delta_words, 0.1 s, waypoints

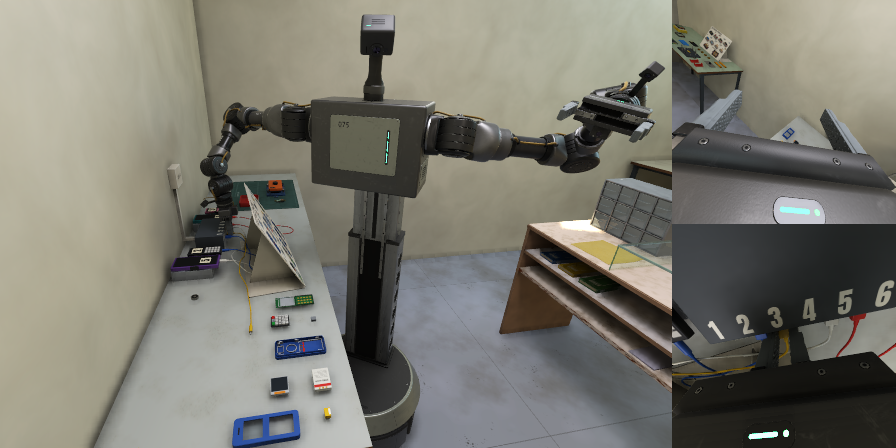R -438 642 1320, 8 100 1, -19 1 98, 15. L 480 84 647, -72 11 -68, -69 -20 70, 110. Base. Camera 696, 1 41 91, 100 -2 0

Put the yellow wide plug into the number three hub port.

R left 11 near 2 cw 1 tipleft 1 close 15 L left 2 tipaway 0 B500500500
